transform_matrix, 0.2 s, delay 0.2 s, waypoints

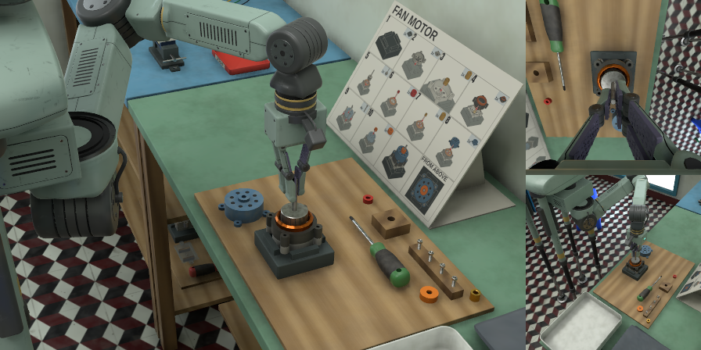R 570 6 149, 0 0 -100, -100 0 0, 7. Base. Camera 122 -944 864, 32 77 -55, 92 -38 0
matrix: 0.002 -1.000 0.001 0.570 -1.000 -0.002 -0.002 0.006 0.002 -0.001 -1.000 0.149; gripper: 0.007
base: 0.000 0.000 0.000

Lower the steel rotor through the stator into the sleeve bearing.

matrix: -0.005 -1.000 -0.005 0.570 -1.000 0.005 -0.004 0.006 0.004 0.005 -1.000 0.131; gripper: 0.000
